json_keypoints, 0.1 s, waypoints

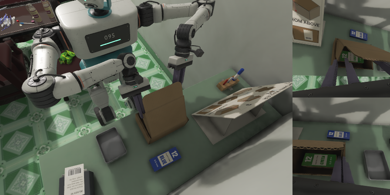R 470 -5 142, 60 -2 -80, -11 -99 -5, 2. L 449 196 185, 43 -24 -87, 17 -93 34, 24. Base. Camera 720 -167 792, -43 29 -86, 50 87 5
{"right": {"points": [397.7, -2.2, 237.8, 471.3, 5.9, 142.7, 468.9, -15.7, 141.5]}, "left": {"points": [397.5, 225.4, 289.2, 452.7, 175.9, 192.3, 445.4, 216.4, 177.4]}, "base": [0.0, 0.0, 0.000]}

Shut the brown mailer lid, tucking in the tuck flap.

{"right": {"points": [398.9, -2.5, 237.9, 471.9, 5.1, 142.4, 469.7, -14.8, 141.3]}, "left": {"points": [401.1, 254.8, 309.3, 436.1, 172.5, 226.4, 420.7, 204.1, 200.1]}, "base": [0.1, 0.0, 0.000]}
